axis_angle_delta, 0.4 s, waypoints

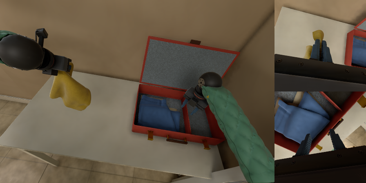R 805 -526 257, 0 0 -100, -49 -87 0, 50. L 681 66 426, 66 13 -74, 19 -98 0, 6. Base. Camera 357 -304 799, 64 10 -76, 30 -95 12

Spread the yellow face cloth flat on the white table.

right position: 0.0 0.1 0.1; rotation: -0.88 -0.33 0.34 0.1
left position: 0.0 0.2 0.0; rotation: -0.95 0.06 0.32 0.1; gripper: 0.3
base: 0.0 0.0 0.0
